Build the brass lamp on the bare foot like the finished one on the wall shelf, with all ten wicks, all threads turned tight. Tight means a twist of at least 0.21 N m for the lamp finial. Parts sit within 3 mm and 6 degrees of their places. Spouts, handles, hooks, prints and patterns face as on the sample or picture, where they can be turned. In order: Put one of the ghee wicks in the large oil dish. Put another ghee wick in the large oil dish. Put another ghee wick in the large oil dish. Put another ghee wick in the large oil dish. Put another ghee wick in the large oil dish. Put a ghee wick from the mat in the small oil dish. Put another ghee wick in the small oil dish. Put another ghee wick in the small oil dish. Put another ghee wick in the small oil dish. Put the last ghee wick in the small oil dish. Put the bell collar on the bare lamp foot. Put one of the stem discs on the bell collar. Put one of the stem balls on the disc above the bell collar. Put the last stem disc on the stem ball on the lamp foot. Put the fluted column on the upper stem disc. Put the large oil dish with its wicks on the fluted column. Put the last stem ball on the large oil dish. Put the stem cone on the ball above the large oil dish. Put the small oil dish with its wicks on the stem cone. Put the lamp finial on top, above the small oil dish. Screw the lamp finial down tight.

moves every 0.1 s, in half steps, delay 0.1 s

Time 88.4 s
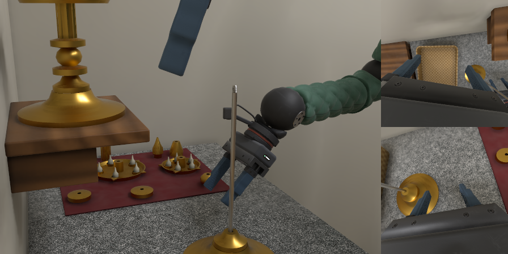C516 R510591451438574475464501593070e634549553 L495514352467593487498513599110e603504280

R426506587500528502500
R421506577500528502500e467506477
R416506572502528500500
R411506566502528500500
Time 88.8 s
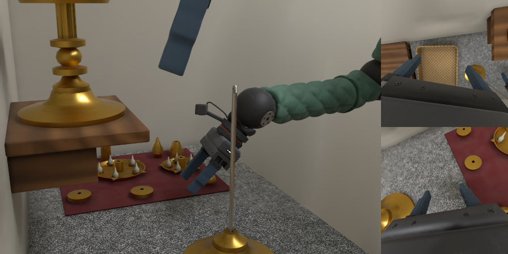C516 R494593469434574488483501599070e632550552 L495514352467593487498513599110e603504280

R414506563500528500500
R424504557500524500500
R436500550500520500500
R453500538502516500500
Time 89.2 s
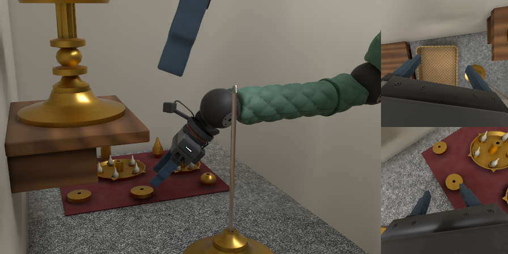C516 R476595483433574501502500600070e623551545 L495515352467593487498513599110e603504280

R468498527502512500500
R484500515
hold
hold
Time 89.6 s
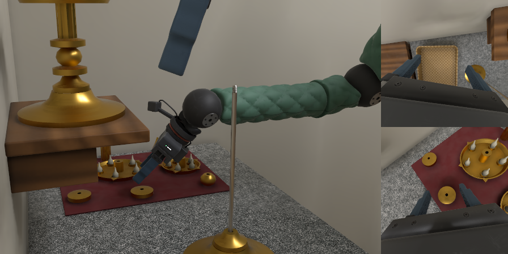C516 R468596489434575507510500599070e618552542 L495514352467593487498513599110e603504280

hold
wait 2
R503496497
hold
hold
